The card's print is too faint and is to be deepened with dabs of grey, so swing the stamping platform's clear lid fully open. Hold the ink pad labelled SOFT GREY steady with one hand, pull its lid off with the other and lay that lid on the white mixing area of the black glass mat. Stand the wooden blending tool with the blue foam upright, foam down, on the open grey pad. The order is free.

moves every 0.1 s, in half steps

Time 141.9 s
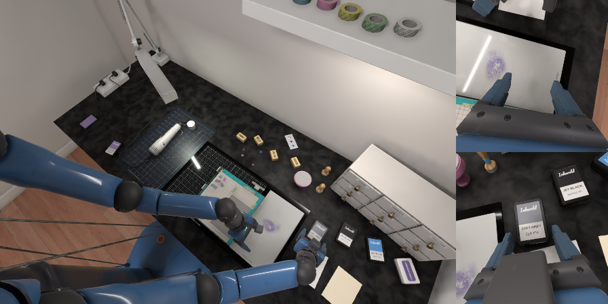C561 R569742286543575550576500435076e468673243 L508731283541587471443500418076e405667309

R502510503
R501508502
R500506500
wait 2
R500502500500500500497
hold
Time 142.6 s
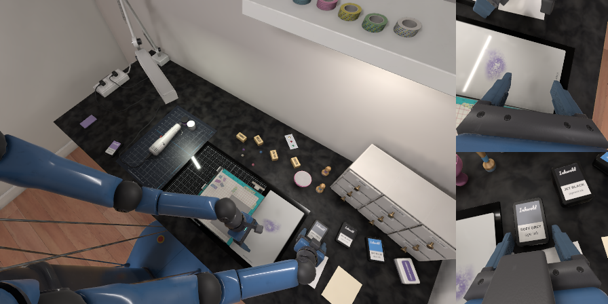C561 R569744286543575550576500435076e470672243 L507731283541587471443500418076e405667309

hold
hold
R500502500498500501497
hold
R500502500500500500497
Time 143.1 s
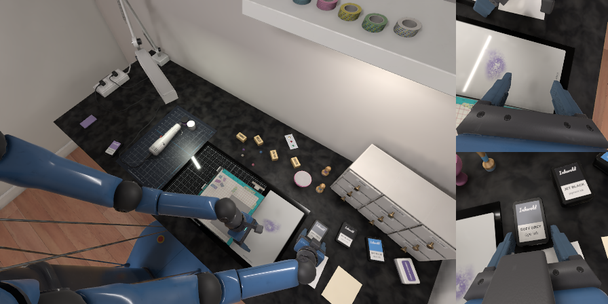C561 R569744286543576550576500435071e470672243 L507731283541587471443500418076e405667309

hold
R500502500500500500497
hold
R500502500500500500497
hold
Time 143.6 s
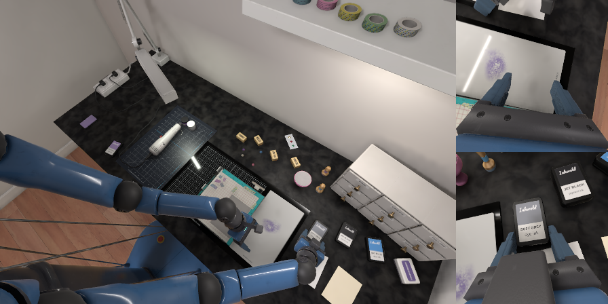C561 R569744286543575550576500435064e470672243 L507731283541587471443500418076e405667309

R500502500500500500497
hold
R500502500500500500497
hold
R500494500
R498480501
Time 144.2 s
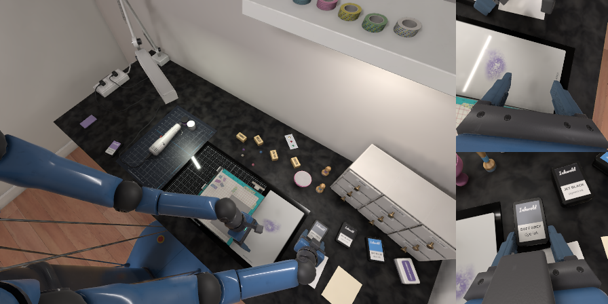C561 R569743286543575550576500435062e470673243 L508731283541587471443500418076e405667309

R493472500500494500500
R483478497500482500500
R475488495500474500500
R468494495500468500500
R465498494500464500500
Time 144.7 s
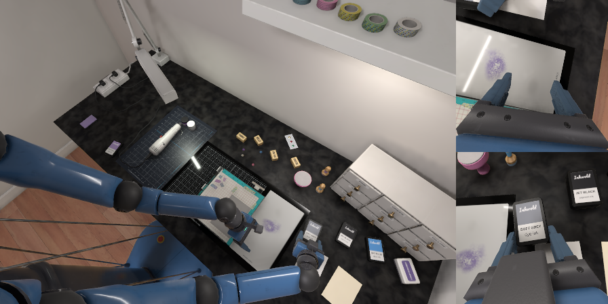C561 R563739285531576558588500453062e468674241 L508731283541587471443500418076e405667309

R465500494500464500500
R463500495500464500500
R462500494501462502500
R461498492501462502500
R461498492500462500500
